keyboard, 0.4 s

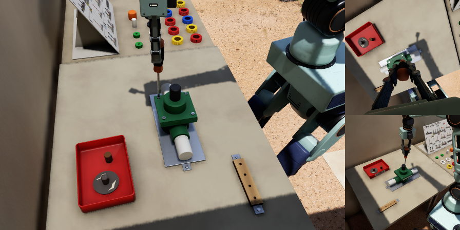R -40 457 644, 0 100 0, -2 0 100, 28. Base. Camera 717, 0 74 67, 100 -1 0

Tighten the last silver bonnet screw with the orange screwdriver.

> d2 w1 e48 x28
